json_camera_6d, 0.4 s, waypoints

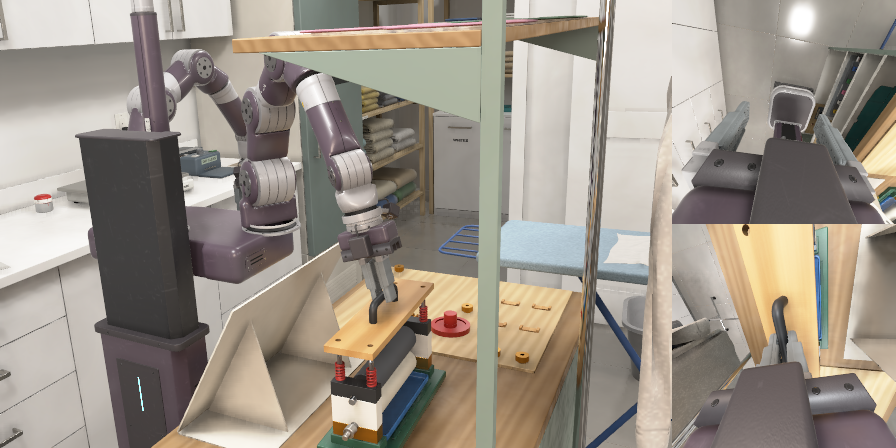R 83 123 1176, 26 96 11, -86 18 48, 13. L -239 -44 1996, 4 96 28, 88 10 -47, 94. Base. Camera 693, -5 -96 -28
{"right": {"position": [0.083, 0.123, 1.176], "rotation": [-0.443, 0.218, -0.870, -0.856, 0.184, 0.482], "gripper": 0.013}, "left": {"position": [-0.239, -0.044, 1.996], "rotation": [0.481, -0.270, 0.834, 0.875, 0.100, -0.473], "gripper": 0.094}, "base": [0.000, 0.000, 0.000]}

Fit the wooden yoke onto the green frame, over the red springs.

{"right": {"position": [0.083, 0.129, 1.179], "rotation": [-0.443, 0.220, -0.869, -0.856, 0.183, 0.483], "gripper": 0.000}, "left": {"position": [-0.239, -0.044, 1.996], "rotation": [0.481, -0.270, 0.834, 0.875, 0.099, -0.473], "gripper": 0.094}, "base": [0.000, 0.000, 0.000]}
